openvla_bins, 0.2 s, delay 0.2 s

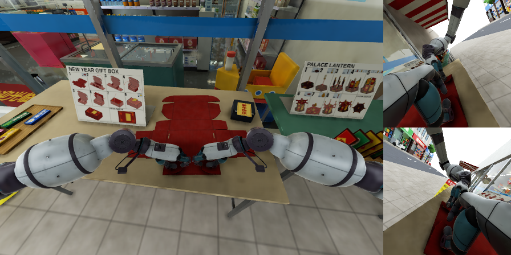R 50 164 564, -37 62 69, -93 -25 -27, 6, tips 25 40 132, 27 76 133, 8 55 84. L -50 168 560, 37 63 68, -93 26 27, 6, tips 25 -39 132, 27 -76 133, 9 -55 84. Base. Head 0 48. Camera 1346, 0 -67 -74

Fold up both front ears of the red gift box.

138 118 117 128 130 126 18 128 123 130 127 132 130 128 128 134 118 118 117 128 125 131 18 128 133 130 127 124 130 128 128 133 128 128 128 128 128
